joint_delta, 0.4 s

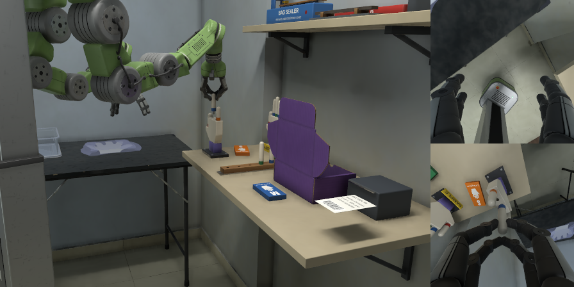R joints -16 17 72 29 53 -120 -76, 634 21 237, 27 30 -91, -74 68 0, 8, tips 18 -11 145, 18 13 145, -18 3 146, -18 -5 145. L joints 24 -30 88 61 120 152 -140, 437 340 147, 10 -2 -99, 57 -82 7, 126, tips 18 74 147, 18 -74 147, -18 -74 147, -18 74 147. Torso joints 758. Base. Camera -362 -1198 430, 62 75 -24, 77 -63 1

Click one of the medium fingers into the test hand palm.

R514499471507492529469492t500533477i500454464m500455459r500544462 L500499500501500500500500
